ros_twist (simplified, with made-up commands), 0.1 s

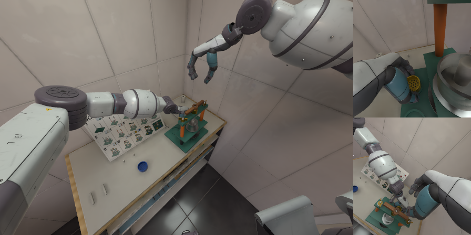R 573 -250 1287, 1 2 -100, 82 57 2, 42, tips 21 27 153, 34 89 155, 9 90 155. L 689 -239 878, -17 -16 -97, -71 70 1, 59, tips 21 -17 153, 34 -96 154, 9 -97 154. Base. Head -15 46. Camera 122 -21 1539, 67 -18 -72, -26 -97 0

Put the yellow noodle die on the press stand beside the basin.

right_twist: {linear: {x: 0.000, y: 0.000, z: 0.000}, angular: {x: 0.00, y: 0.00, z: 0.00}}
right_gripper: {position: 0.042}
right_thumb: {thumb_x: 0.000, thumb_y: 0.000, thumb_z: 0.000}
right_index: {index_x: 0.000, index_y: 0.000, index_z: 0.000}
right_middle: {middle_x: 0.000, middle_y: 0.000, middle_z: 0.000}
left_twist: {linear: {x: 0.000, y: 0.019, z: 0.108}, angular: {x: 0.00, y: 0.00, z: 0.00}}
left_gripper: {position: 0.071}
left_thumb: {thumb_x: 0.000, thumb_y: 0.000, thumb_z: 0.000}
left_index: {index_x: 0.000, index_y: 0.000, index_z: 0.000}
left_middle: {middle_x: 0.000, middle_y: 0.017, middle_z: 0.002}
cmd_vel: {linear: {x: 0.000, y: 0.000}, angular: {z: 0.00}}
head: {pan: 0.00, tilt: 0.00}
